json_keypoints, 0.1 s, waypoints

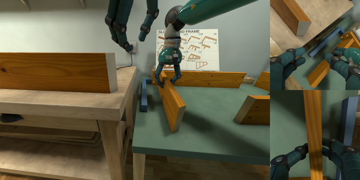R 578 -139 87, 0 0 -100, 9 100 0, 15, tips 0 -16 145, 12 17 146, -12 16 145. L 449 2 254, 56 10 -82, 61 -72 33, 40, tips 0 29 146, 12 -28 146, -12 -28 147. Base. Head 0 25. Camera 199 0 234, 91 0 -42, 0 -100 0
{"right": {"points": [578.2, -139.1, 207.1, 576.8, -156.6, 87.1, 579.9, -121.4, 87.1], "thumb": [0.0, -15.9, 144.7], "index": [11.5, 16.5, 145.7], "middle": [-11.5, 16.5, 145.5]}, "left": {"points": [382.4, -9.8, 353.3, 467.7, -19.6, 264.3, 431.0, 23.7, 244.6], "thumb": [0.0, 29.2, 145.8], "index": [11.5, -28.0, 146.4], "middle": [-11.5, -27.9, 146.9]}, "base": [0.0, 0.0, 0.000], "head": [0.000, 0.435]}

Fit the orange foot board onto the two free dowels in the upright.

{"right": {"points": [577.1, -139.6, 208.9, 576.5, -149.5, 88.9, 578.4, -128.9, 88.9], "thumb": [0.0, 15.8, 126.7], "index": [11.5, -10.9, 131.5], "middle": [-11.5, -10.3, 132.5]}, "left": {"points": [370.7, -22.1, 344.8, 453.3, -38.1, 254.1, 423.2, 11.5, 237.9], "thumb": [0.0, 29.3, 145.7], "index": [11.5, -28.2, 146.3], "middle": [-11.5, -28.0, 146.8]}, "base": [0.0, 0.2, 0.000], "head": [-0.001, 0.429]}
